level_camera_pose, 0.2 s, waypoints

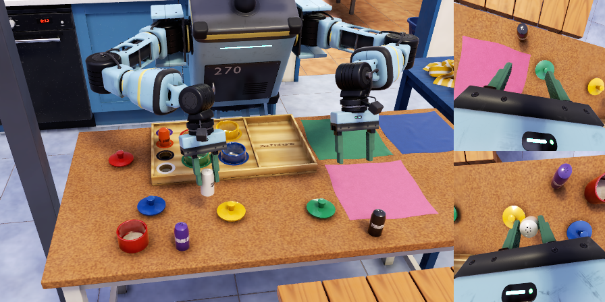R -49 716 915, 12 93 -36, -95 -1 -32, 35. L 333 674 952, 6 90 -42, -99 0 -15, 69. Base. Camera 838, 0 57 82, 100 0 0
R488679479512593464405499468035 L583669488506590458401500485069 B500500500

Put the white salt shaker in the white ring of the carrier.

R482679487513593464407499464029
